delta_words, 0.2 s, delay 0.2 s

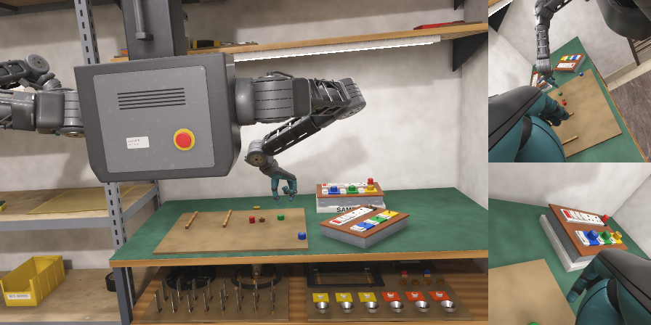R 113 451 1416, 1 100 0, 88 -1 47, 23, tips 15 21 124, 15 73 126, 7 43 74, -10 40 67. L -538 119 1257, -1 100 2, -100 -1 -6, 96, tips 15 12 123, 21 -106 124, 4 -106 125, -13 -107 122. Base. Camera 538, -2 21 98, 100 8 0

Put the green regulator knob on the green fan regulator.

R left 16 down 24 away 7 ccw 5 tipleft 1 open 1t500500500i500500500m500500500r500500499 L right 0 tipaway 0t500500500r500501500
